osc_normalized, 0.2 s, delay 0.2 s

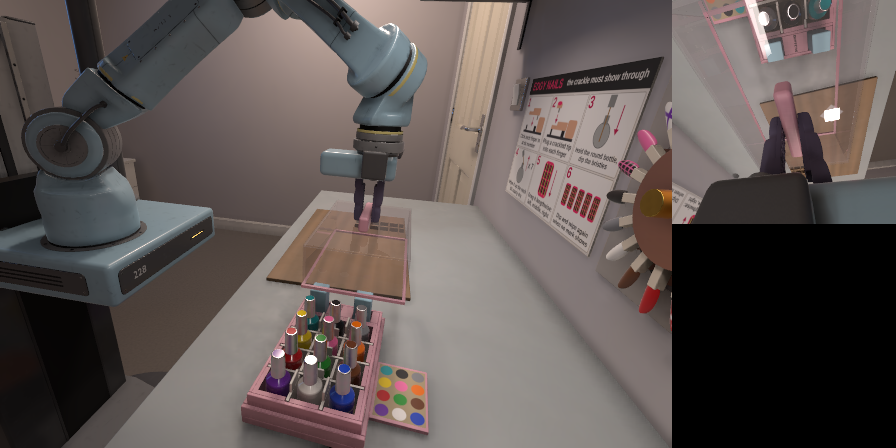R 585 -34 187, 0 -1 -100, -100 3 0, 13. Base. Camera 604 -494 342, -14 92 -36, 98 18 6

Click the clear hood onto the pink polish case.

[-0.060, -0.268, -0.011, 0.004, -0.001, -0.024, 0.99, 0.000, 0.000, 0.000]
